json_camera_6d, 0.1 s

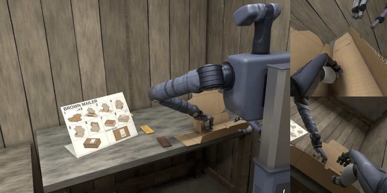R 556 173 1495, -52 26 81, -32 -94 9, 46, tips 15 17 125, 21 77 125, 4 77 125, -13 78 122, -27 80 109. L 419 218 1627, 22 89 41, -76 42 -50, 0, tips 13 -47 122, 20 -51 126, 4 -50 124, -12 -51 122, -27 -53 110. Base. Camera 1522, -4 -95 -30
{"right": {"position": [0.556, 0.173, 1.495], "rotation": [-0.789, 0.217, -0.574, -0.323, -0.942, 0.088], "gripper": 0.046, "thumb": [0.015, 0.017, 0.125], "index": [0.021, 0.077, 0.125], "middle": [0.004, 0.077, 0.125], "ring": [-0.013, 0.078, 0.122], "little": [-0.027, 0.080, 0.109]}, "left": {"position": [0.419, 0.218, 1.627], "rotation": [0.617, 0.200, -0.761, -0.757, 0.417, -0.504], "gripper": 0.000, "thumb": [0.013, -0.047, 0.122], "index": [0.020, -0.051, 0.126], "middle": [0.004, -0.050, 0.124], "ring": [-0.012, -0.051, 0.122], "little": [-0.027, -0.053, 0.110]}, "base": [0.000, 0.000, 0.000]}

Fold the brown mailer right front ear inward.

{"right": {"position": [0.580, 0.181, 1.491], "rotation": [-0.795, 0.210, -0.569, -0.385, -0.899, 0.207], "gripper": 0.060, "thumb": [0.015, 0.009, 0.124], "index": [0.021, 0.084, 0.125], "middle": [0.004, 0.084, 0.125], "ring": [-0.013, 0.085, 0.122], "little": [-0.027, 0.085, 0.109]}, "left": {"position": [0.419, 0.230, 1.629], "rotation": [0.618, 0.195, -0.761, -0.758, 0.405, -0.512], "gripper": 0.000, "thumb": [0.017, -0.063, 0.114], "index": [0.020, -0.038, 0.120], "middle": [0.005, -0.044, 0.122], "ring": [-0.012, -0.051, 0.122], "little": [-0.027, -0.053, 0.110]}, "base": [0.000, 0.000, 0.000]}
